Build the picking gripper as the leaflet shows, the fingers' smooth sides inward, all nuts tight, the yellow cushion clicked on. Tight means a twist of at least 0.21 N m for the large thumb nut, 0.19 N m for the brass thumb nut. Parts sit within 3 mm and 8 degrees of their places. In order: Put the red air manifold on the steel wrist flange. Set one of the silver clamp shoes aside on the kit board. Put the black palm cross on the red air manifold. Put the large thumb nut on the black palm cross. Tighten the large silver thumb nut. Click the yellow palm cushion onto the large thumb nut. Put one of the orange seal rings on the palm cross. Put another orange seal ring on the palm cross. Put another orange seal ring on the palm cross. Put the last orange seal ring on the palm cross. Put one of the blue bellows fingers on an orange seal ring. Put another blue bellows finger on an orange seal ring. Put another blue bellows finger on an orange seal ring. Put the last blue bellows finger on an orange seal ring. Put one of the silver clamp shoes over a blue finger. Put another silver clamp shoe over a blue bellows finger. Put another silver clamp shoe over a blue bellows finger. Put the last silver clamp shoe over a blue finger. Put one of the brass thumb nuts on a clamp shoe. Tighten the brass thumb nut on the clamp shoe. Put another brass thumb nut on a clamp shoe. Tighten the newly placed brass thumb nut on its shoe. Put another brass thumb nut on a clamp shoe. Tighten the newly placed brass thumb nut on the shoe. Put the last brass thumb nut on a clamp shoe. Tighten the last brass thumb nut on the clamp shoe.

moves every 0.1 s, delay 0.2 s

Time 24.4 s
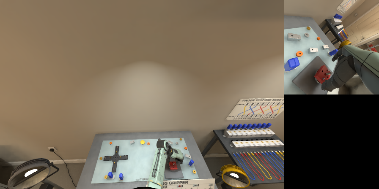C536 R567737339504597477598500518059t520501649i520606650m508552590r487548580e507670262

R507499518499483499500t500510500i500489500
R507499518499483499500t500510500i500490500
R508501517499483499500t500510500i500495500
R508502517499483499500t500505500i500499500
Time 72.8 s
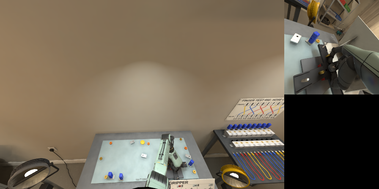C536 R564746334489599491565500424010t506535629i539574631m508553591r487549582e517661284

Rt504503499
Rt504502499i497498499
Rt505501499i496499499
Rt507500499i495500499
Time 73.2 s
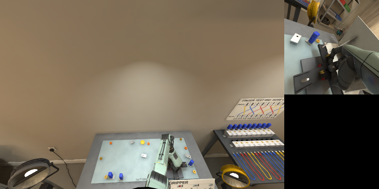C536 R564746333489599491565500424004t508539629i536571630m508553591r487549582e517661284

Rt508500499i494500499
Rt509500499i494499499
Rt509500499i494498498
Rt508500499i495497498
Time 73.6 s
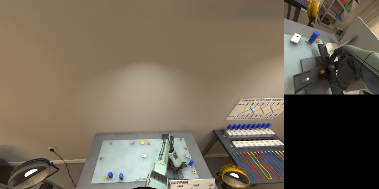C536 R564746334489599491565500424008t514537629i531575631m508553591r487549582e517661283

hold
Rt503497500i498501500
Rt501495500i499504500
Rt500495500i500504500
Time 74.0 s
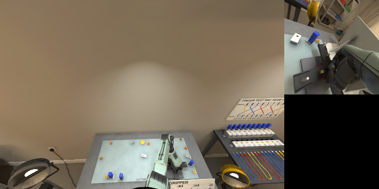C536 R564746333489599491566500424010t522535629i524576631m508553591r487549582e517662283

Rt495498500i505502500
Rt489501500i511499500
Rt485504500i514495500
Rt488505500i510494500
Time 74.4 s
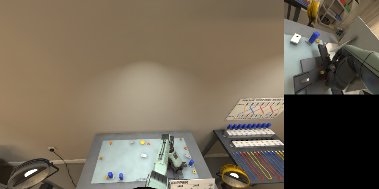C536 R564746334489599491565500424017t519530629i527580631m508553591r487549582e516661283

Rt495505500i504494499
Rt501506499i498494498
Rt504507499i496494498
Rt505504499
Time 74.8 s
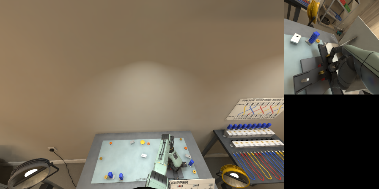C536 R564746334489599491565500424008t506536629i539573631m508553591r487549582e517661284

Ri497498500
Rt505501499
Rt506500499i496499499
Rt507500499i494500498
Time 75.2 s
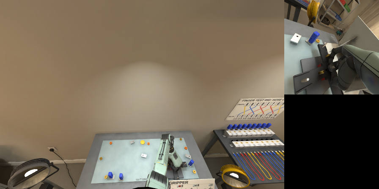C536 R564746334489599491565500424005t509538629i536571630m508553591r487549582e517661284

Rt508500499i493500499
Rt508500499i493499499
Rt508500499i494497499
Rt507501499
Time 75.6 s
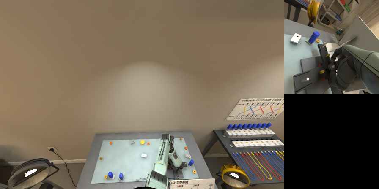C536 R564746334490599491565500424009t515537629i529575631m508553591r487549582e517662283

Rt504497500i498500499
Rt502496500i499503499
Rt501495500i500505499
Rt497497500i503503500
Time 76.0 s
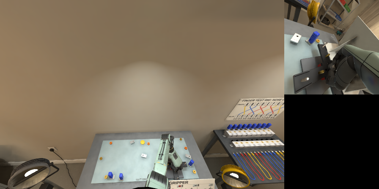C536 R564746334490599491565500424012t522534629i524577631m508553591r487549582e517662283

Rt491500500i509500500
Rt486502500i513496500
Rt486505500i512494500
Rt492505500i506494500
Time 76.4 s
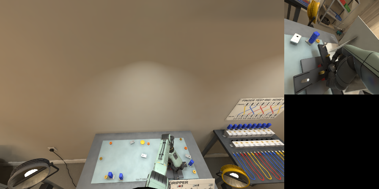C536 R564746333489599491565500424017t516531629i530580631m508553591r487549582e517661284

Rt499506499i500494499
Rt504507499i497494499
Rt505506499i497494499
Rt504503500i497497499
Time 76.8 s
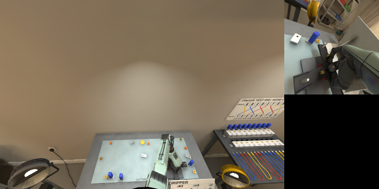C536 R564746334489599491565500424006t506537628i538572630m508553591r487549582e517661284

Rt504501500
Rt506500499i496499499
Rt507500499i495500499
Rt508500499i494500499
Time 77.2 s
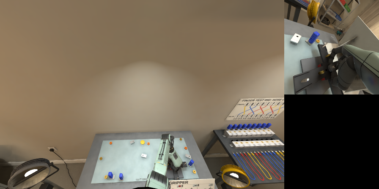C536 R564746334489599491565500424005t509538629i536571630m508553591r487549582e517661284

Rt508500499i493499498
Rt509500499i494498498
Rt508501499i495497498
hold
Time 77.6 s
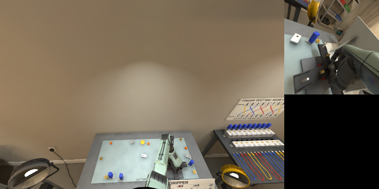C536 R564746334490599491565500424009t516536629i528576631m508553591r487549582e517662283

Rt502496499i498502499
Rt501495499i499504499
Rt499496500i501504500
Rt494498500i507502500
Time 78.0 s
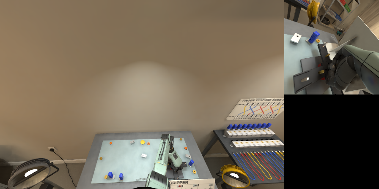C536 R564746333490599491565500424013t522533628i523578631m508553591r487549582e517662283

Rt488501500i512498500
Rt486504500i514494500
Rt490505500
Rt496506500i502494499
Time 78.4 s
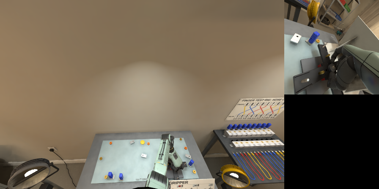C536 R564746334489599491565500424016t513531628i533579631m508553591r487549582e517661284

Rt502506500i498494499
Rt504506500i496493499
Rt505504499i497496499
Rt504502499i497498499
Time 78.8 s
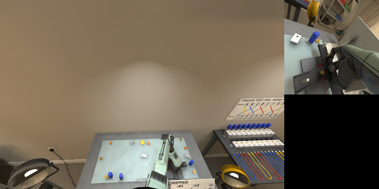C536 R564746334489599491565500424005t507538629i538571630m508553591r487549582e517661284

Rt505501499i496499499
Rt506500499i495500499
Rt507500499i494500499
Rt509500499i494499499
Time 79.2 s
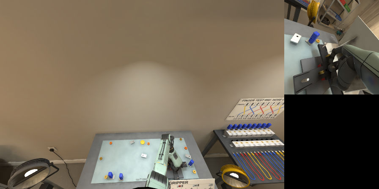C536 R564746334489599491565500424005t510538629i535572631m508553591r487549582e517661284

Rt509500499i494498498
Rt508500499i495497498
Rt506501499i496497498
Rt503497499i497501499
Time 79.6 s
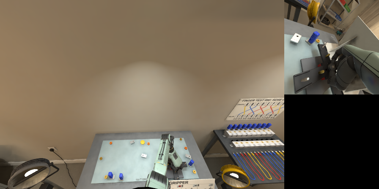C536 R564746334490599491565500424010t518536629i527576631m508553591r487549582e517661283

Rt502496499i499504499
Rt501495500
Rt496498500i504503500
Rt490500500i510499500
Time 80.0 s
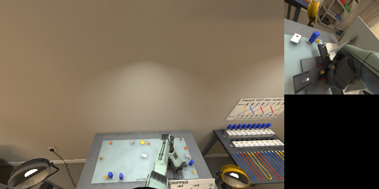C536 R564746333489599491565500424015t522532628i523579630m508553591r487549582e517662283

Rt485503500i514496500
Rt487504500i511494500
Rt494505500i505494500
Rt500506500i499494500
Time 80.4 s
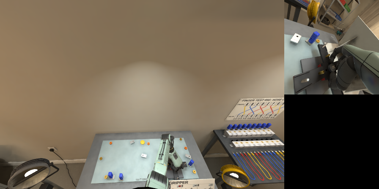C536 R564746334489599491565500424014t510532628i536578630m508553591r487549582e517661284

Rt504507500i497493499
Rt505505500i497495499
Ri497497499
Rt504501499i496499499
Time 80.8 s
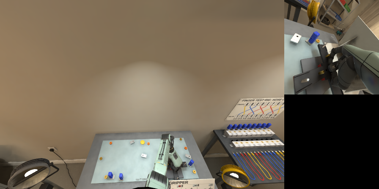C536 R564746334489599491565500424004t508539629i537570630m508553591r487549582e517661284

Rt506500499i496499499
Rt507500499i495500499
Rt508500499i494500498
Rt509500499i494499498
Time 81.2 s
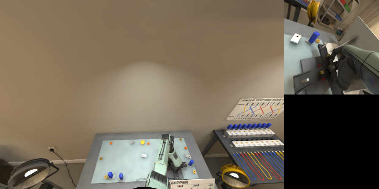C536 R564746334489599491565500424006t511538629i534572631m508553591r487549582e517661284

Rt508500499i494498498
Rt507501498i495497498
Rt504497499i496500499
Rt503496500i499502500
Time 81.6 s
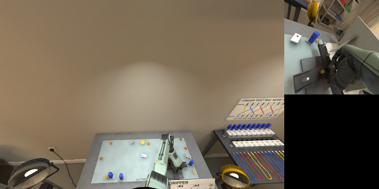C536 R564746334489599491566500424010t519536629i526576631m508553591r487549582e517662283

Rt502495500i500504500
Rt498497500i502504500
Rt492499500i508501500
Rt487502500i513497500
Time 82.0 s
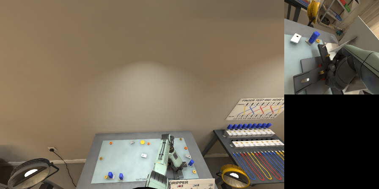C536 R564746334489599491565500424016t523531629i524580631m508553591r487549582e516661284

Rt486504500i513494500
Rt491505500i507494499
Rt497506500i501494499
Rt502507500i497494499
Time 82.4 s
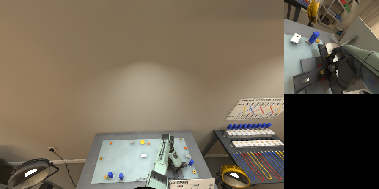C536 R564746333489599491565500424012t508533629i538576631m508553591r487549582e517661284

Rt504506499i496494499
Rt504503499
Rt504501499i497498499
Rt505501499i496499499
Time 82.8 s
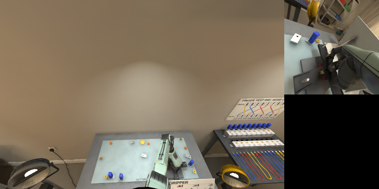C536 R564746334489599491565500424003t508539629i536570630m508553591r487549582e517661284

Rt507500499i495500499
Rt508500499i494500499
Rt509500499i494499499
Rt508500499i494498498
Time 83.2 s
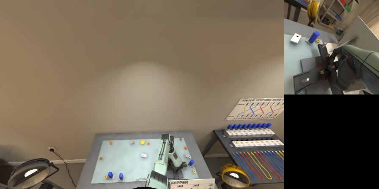C536 R564746334489599491565500424007t512538629i532573631m508553591r487549582e517661284

Rt508501499i495497498
hold
Rt503497499i498501499
Rt502495499i500504499
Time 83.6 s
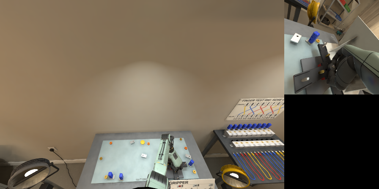C536 R564746334489599491566500424010t520536629i524576631m508553591r487549582e517662283

Rt501495500
Rt495498500i505502500
Rt489501500i511499500
Rt485504500i514495500
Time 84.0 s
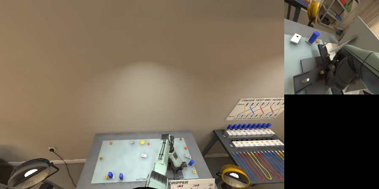C536 R564746334489599491565500424017t522530629i524580630m508553591r487549582e516661283

Rt488505500i510494500
Rt495505500i504494500
Rt501506499i498494499
Rt504507499i496494499
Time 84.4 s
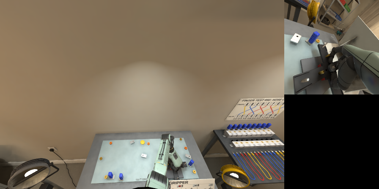C536 R564746334489599491565500424010t506534629i539575631m508553591r487549582e517661284

Rt505504500
hold
Rt505501500i497499499
Rt506500499i495499499
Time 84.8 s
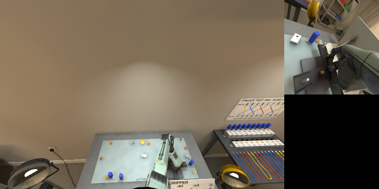C536 R564746334489599491565500424004t508539629i536571630m508553591r487549582e517661284

Rt507500499i494500499
Rt508500499i493500499
Rt509500499i494499498
Rt508500499i494497498
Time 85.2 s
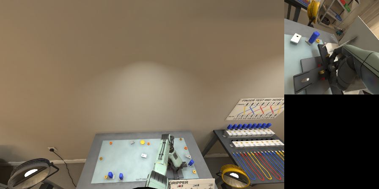C536 R564746334489599491565500424007t513537629i532574631m508553591r487549582e517661283

Rt507501499
Rt504497499i497500499
Rt502496499i499503499
Rt501495500i500504499
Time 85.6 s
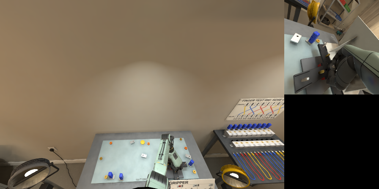C536 R564746334489599491566500424010t521535629i524576631m508553591r487549582e517662283

Rt498497500i504503500
Rt491500500i509500500
Rt486502500i513496500
Rt486505500i512495500
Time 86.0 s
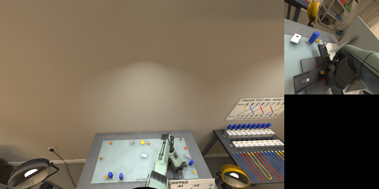C536 R564746333489599491565500424017t521530628i526580631m508553591r487549582e517661283

Rt492505500i506495500
Rt499506500i500494500
Rt504507500i497493499
Rt505506499i497494498
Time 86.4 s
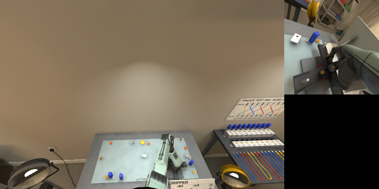C536 R564746334489599491565500424010t505535629i539575631m508553591r487549582e517661284

Rt504503499i497497499
Rt504501499
Rt506500499i496499499
Rt507500499i495500499
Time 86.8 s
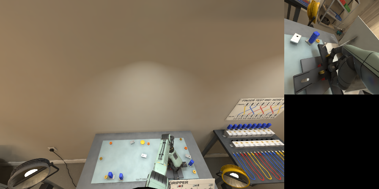C536 R564746334489599491565500424004t509539629i536571630m508553591r487549582e517661284

Rt508500499i494500499
Rt508500499i493499498
Rt508500499i493498498
Rt508501499i495497498
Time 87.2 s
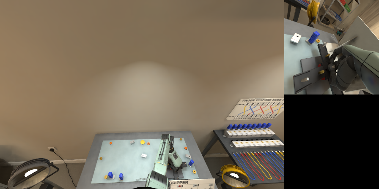C536 R564746334489599491565500424008t515537629i531575631m508553591r487549582e517662283

Ri497496498
Rt503496499i499502499
Rt502495499i500504499
Rt499496500i501504500
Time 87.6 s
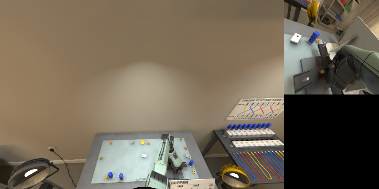C536 R564746334489599491566500424011t521535629i524577631m508553591r487549582e517662283

Rt493499500i506502500
Rt487501500i511498500
Rt486504500i514494500
Rt490505500i509494500
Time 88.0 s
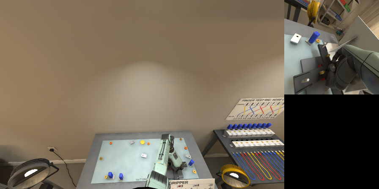C536 R564746333489599491565500424017t518531628i528580631m508553591r487549582e516661283

Rt497505500i503494499
Rt502506500i498494499
Rt504506500i496494499
Rt504504499
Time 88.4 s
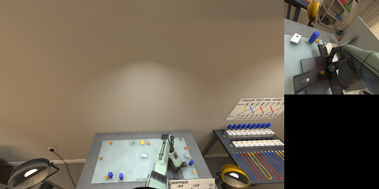C536 R564746334489599491565500424008t506536628i539573630m508553591r487549582e517661284

Rt504502499i497498499
Rt505501499i497499499
Rt506500499i495500499
Rt507500499i494500499
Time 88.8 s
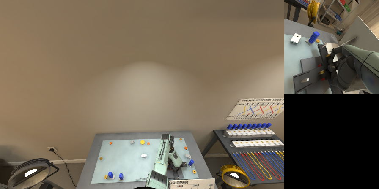C536 R564746334489599491565500424004t509538629i536571630m508553591r487549582e517661284

Rt508500499i493499499
Rt509500499i494498498
Rt508500499i495497498
Rt507501498i497497498
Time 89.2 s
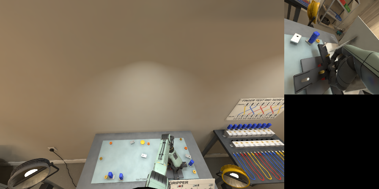C536 R564746334490599491565500424009t516536629i529575631m508553591r487549582e517661283

Rt503497500i497501500
Rt502495500i499504500
Rt500495500i500504499
Rt496498500i504503500
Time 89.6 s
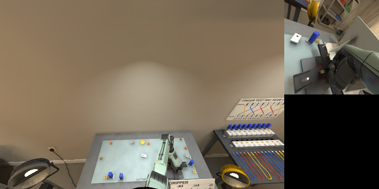C536 R564746334490599491565500424012t522534629i523577631m508553591r487549582e517662283

Rt490501500i510499500
Rt486503500i514495500
Rt487504500i511494500
Rt494505500i505494500
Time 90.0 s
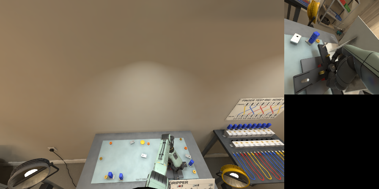C536 R564746333489599491565500424016t515531629i531580631m508553591r487549582e517661284

Rt500506500i499494499
Rt504507499i497494498
Rt504505499i496495498
Rt504503499
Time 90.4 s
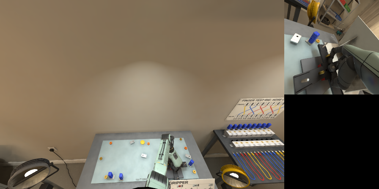C536 R564746334489599491565500424006t507537629i538572630m508553591r487549582e517661284

Rt505501499i497499499
Rt506500499i496499499
Rt507500499i495500499
Rt508500499i494500499
